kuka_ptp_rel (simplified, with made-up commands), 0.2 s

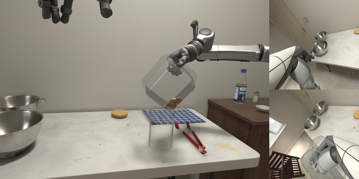R joints 46 98 -42 103 -27 60 -144, 505 -285 354, -33 89 -30, 85 15 -50, 0, tips 17 39 134, 21 55 136, 6 51 134, -11 51 130. L joints 117 63 -65 98 -87 97 -118, 529 107 469, 0 0 -100, -100 0 0, 104, tips 9 10 133, 25 -112 135, 6 -113 135, -11 -113 131. Torso joints 578. Camera 265 336 414, 54 -81 -22, -83 -56 3

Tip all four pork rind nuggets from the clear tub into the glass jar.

R: PTP_REL {A1 -0.17, A2 0.00, A3 -0.06, A4 0.13, A5 0.32, A6 0.09, A7 0.32}
